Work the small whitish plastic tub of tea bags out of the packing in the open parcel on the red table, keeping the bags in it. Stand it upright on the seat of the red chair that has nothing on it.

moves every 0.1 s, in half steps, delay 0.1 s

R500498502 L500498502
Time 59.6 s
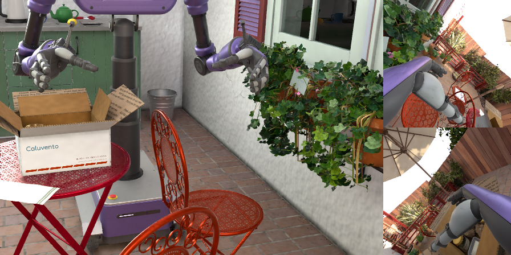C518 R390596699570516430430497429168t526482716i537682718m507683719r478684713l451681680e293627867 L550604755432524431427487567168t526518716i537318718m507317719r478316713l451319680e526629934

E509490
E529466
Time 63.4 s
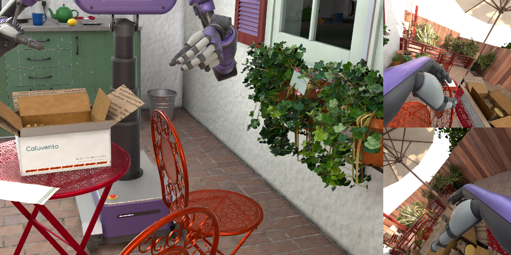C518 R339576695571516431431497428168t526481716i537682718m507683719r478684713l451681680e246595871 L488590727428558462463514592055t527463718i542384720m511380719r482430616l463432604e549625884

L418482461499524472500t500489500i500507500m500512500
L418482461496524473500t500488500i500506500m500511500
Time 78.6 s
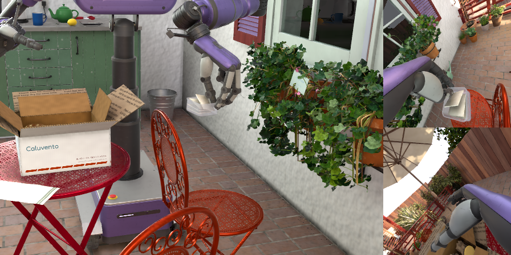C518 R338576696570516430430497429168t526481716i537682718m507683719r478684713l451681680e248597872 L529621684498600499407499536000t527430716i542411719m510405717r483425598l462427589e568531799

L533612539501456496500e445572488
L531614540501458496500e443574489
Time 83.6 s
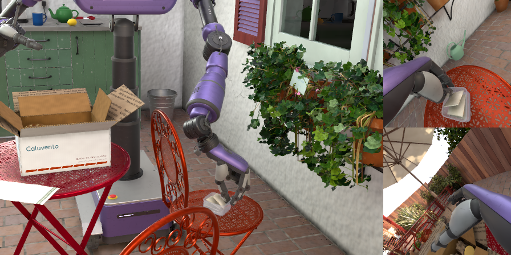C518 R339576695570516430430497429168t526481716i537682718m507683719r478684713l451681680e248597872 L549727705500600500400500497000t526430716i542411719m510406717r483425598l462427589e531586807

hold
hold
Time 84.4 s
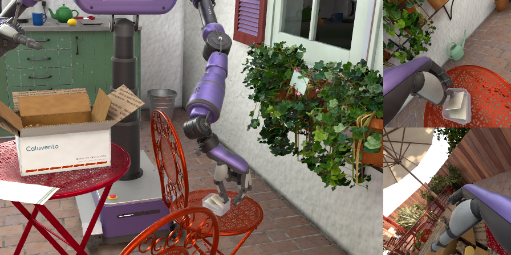C518 R338576695570516430430497429168t526481716i537682718m507683719r478684713l451681680e248597872 L549727705500600500400500497026t527444718i543393720m511391719r483430612l462431599e531586807

Li499496500m500498500r500500504l501501504
Ll500500502
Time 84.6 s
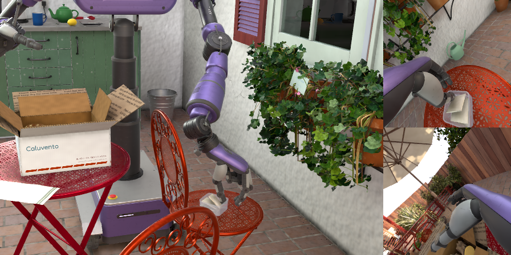C518 R338576695570516430430497429168t526481716i537682718m507683719r478684713l451681680e248597872 L549727705500600500400500497032t527447718i541389720m511389720r483429614l463432603e531586807

L500492506
L500486506
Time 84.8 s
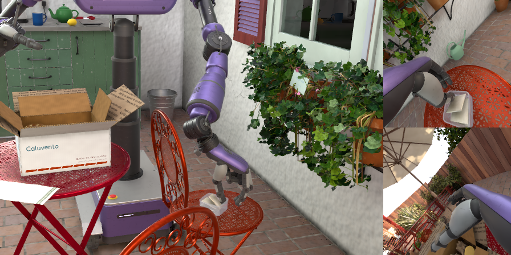C518 R338576695570516430430497429168t526481716i537682718m507683719r478684713l451681680e248597872 L549727705500600500400500497032t527448718i541389720m511389719r483430615l463432604e531586807

L499478504
L499470504
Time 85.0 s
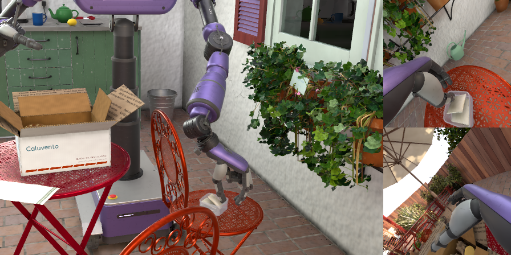C518 R338576695570516430430497429168t526481716i537682718m507683719r478684713l451681680e248597872 L549725705500600499400500497033t527448718i542389720m511389719r483430616l462432604e534585808

L499464504
L501458503
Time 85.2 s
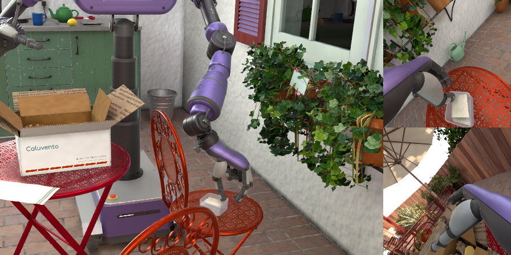C518 R338576695570516430430497429168t526481716i537682718m507683719r478684713l451681680e248597872 L549722705500600499400500497033t527448718i542389720m511389719r483430616l462432604e538584808

L500454500
L500448500
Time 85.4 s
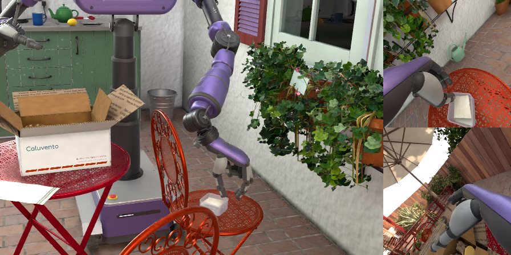C518 R338576695570516430430497429168t526481716i537682718m507683719r478684713l451681680e248597872 L549719705501600498400500497033t527448718i542389720m511389719r483430616l462432604e541584809

L499442504
L500434506e513474487
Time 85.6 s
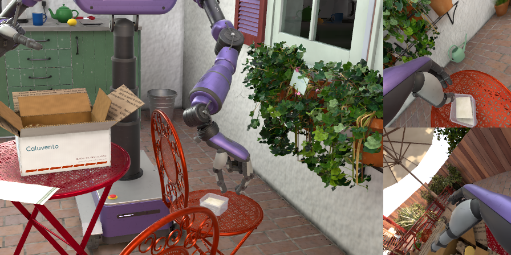C518 R338576695570516430430497429168t526481716i537682718m507683719r478684713l451681680e248597872 L549711705501600498400501497033t527448718i542389720m511389719r483430616l462432604e548581810

L498430506e513470486
L498430506e511474487
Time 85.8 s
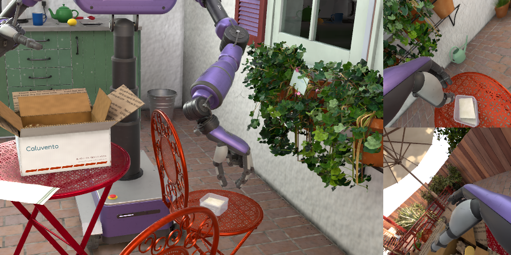C518 R339576695570516430430497429168t526481716i537682718m507683719r478684713l451681680e248597872 L548704706501600498400501497033t527448718i542389720m511389719r483430616l462432604e553577810

L497436509e508480488
L497448508
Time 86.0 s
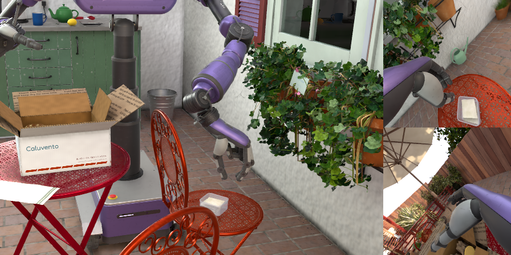C518 R338576695570516430430497429168t526481716i537682718m507683719r478684713l451681680e248597872 L548697707501600498400501497033t527448718i542389720m511389719r483430616l462432604e558574811

L498462506
L499480504
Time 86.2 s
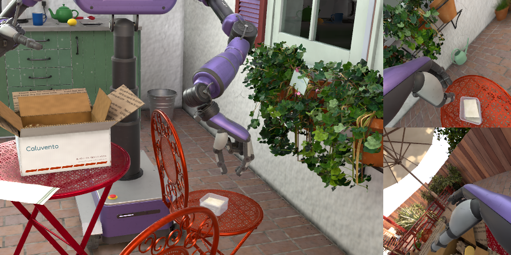C518 R338576695570516430430497429168t526481716i537682718m507683719r478684713l451681680e248597872 L548693707500600498400500497033t527448718i542389720m511389719r483430616l462432604e560573811

L499492502
hold
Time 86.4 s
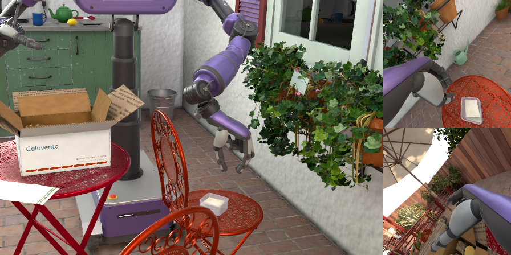C518 R338576695570516430430497429168t526481716i537682718m507683719r478684713l451681680e248597872 L548692708500600499400500497033t527448718i542389720m511389719r483430616l462432604e561572811

hold
hold
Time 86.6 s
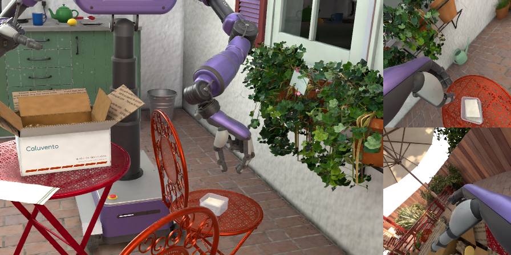C518 R338576695570516430430497429168t526481716i537682718m507683719r478684713l451681680e248597872 L548692707500600500400500497033t527448718i542389720m511389719r483430616l462432604e560572811

hold
hold
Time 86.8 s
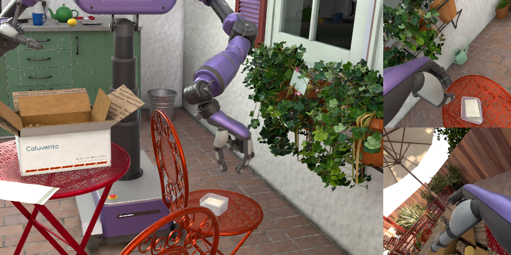C518 R338576695570516430430497429168t526481716i537682718m507683719r478684713l451681680e248597872 L548692708500600500400500497033t527448718i542389720m511389719r483430616l462432604e560572811

hold
hold
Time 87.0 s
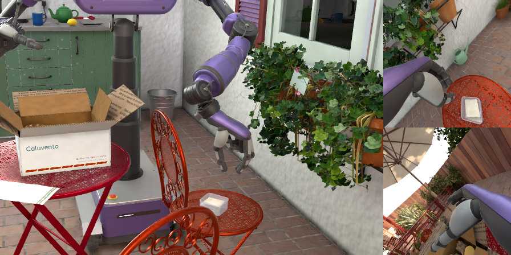C518 R338576695570516430430497429168t526481716i537682718m507683719r478684713l451681680e248597872 L548692707500600500400500497033t527448718i542389720m511389719r483430616l462432604e560572811

hold
hold
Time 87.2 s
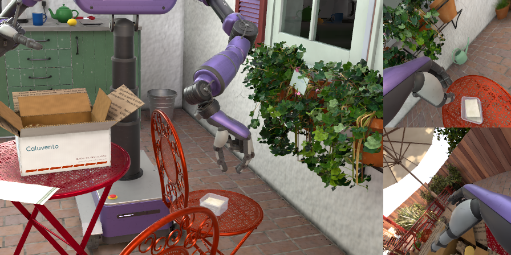C518 R338576695570516430430497429168t526481716i537682718m507683719r478684713l451681680e248597872 L548692708500600500400500497033t527448718i542389720m511389719r483430616l462432604e560572811

hold
hold
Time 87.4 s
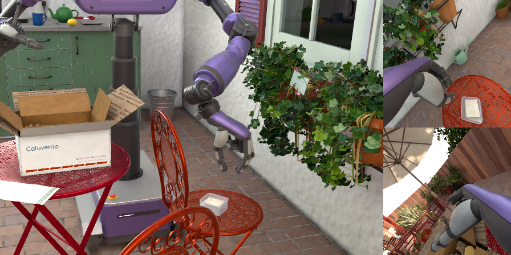C518 R338576695570516430430497429168t526481716i537682718m507683719r478684713l451681680e248597872 L548692708500600500400500497033t527448718i542389720m511389719r483430616l462432604e560572811

done
